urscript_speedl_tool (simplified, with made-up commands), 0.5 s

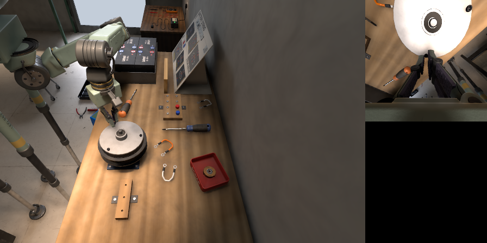R -211 515 479, 0 100 1, -73 0 -68, 8. Camera 636, 5 73 68, 100 -7 0

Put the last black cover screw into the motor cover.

speedl(in_tool([0.008, -0.012, 0.000, -0.01, 0.01, 2.24]), a=5)
rq_move(244)
